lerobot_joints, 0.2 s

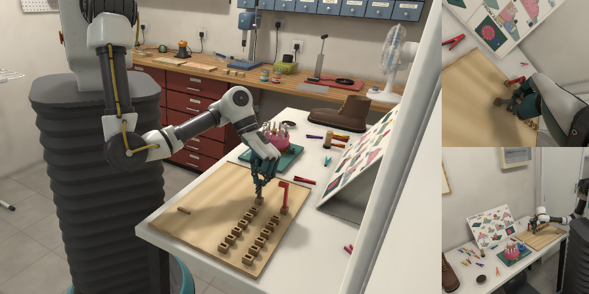R joints -8 20 117 -18 -97 51, 329 -409 84, -17 -12 -98, 58 -81 0, 0, tips 15 36 124, 16 56 125, 7 43 72, -10 40 63, -21 39 57. Torso joints 459. Base. Camera -85 -1002 535, 39 81 -45, 91 -41 5
{"j1.pos": -7.8, "j2.pos": 19.9, "j3.pos": 116.9, "j4.pos": -17.6, "j5.pos": -97.1, "j6.pos": 51.3, "grip.pos": 0, "thumb_x.pos": 15.0, "thumb_y.pos": 35.7, "thumb_z.pos": 123.9, "index_x.pos": 16.1, "index_y.pos": 55.5, "index_z.pos": 125.1, "middle_x.pos": 6.6, "middle_y.pos": 43.4, "middle_z.pos": 71.7, "ring_x.pos": -9.8, "ring_y.pos": 40.1, "ring_z.pos": 63.4, "little_x.pos": -21.1, "little_y.pos": 39.1, "little_z.pos": 57.1, "t1.pos": 458.7, "forward.pos": 0.0, "left.pos": 0.0, "turn_left.pos": 0.0}

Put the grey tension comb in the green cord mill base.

{"j1.pos": -6.3, "j2.pos": 21.7, "j3.pos": 120.4, "j4.pos": -15.9, "j5.pos": -101.9, "j6.pos": 50.3, "grip.pos": 0, "thumb_x.pos": 16.1, "thumb_y.pos": 49.5, "thumb_z.pos": 119.3, "index_x.pos": 18.1, "index_y.pos": 43.0, "index_z.pos": 120.0, "middle_x.pos": 6.6, "middle_y.pos": 43.4, "middle_z.pos": 69.5, "ring_x.pos": -9.9, "ring_y.pos": 40.1, "ring_z.pos": 61.1, "little_x.pos": -20.4, "little_y.pos": 39.5, "little_z.pos": 55.8, "t1.pos": 458.7, "forward.pos": 0.1, "left.pos": 0.1, "turn_left.pos": 0.0}
